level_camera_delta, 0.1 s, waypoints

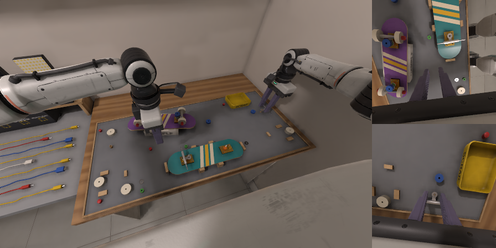R 414 502 509, 0 100 0, -28 0 96, 34. L -97 403 260, 0 100 0, 28 0 -96, 26. Base. Camera 1349, 0 79 62, 100 0 0

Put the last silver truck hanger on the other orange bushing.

R500511501500499500500 L500500500500500500500 B500500500
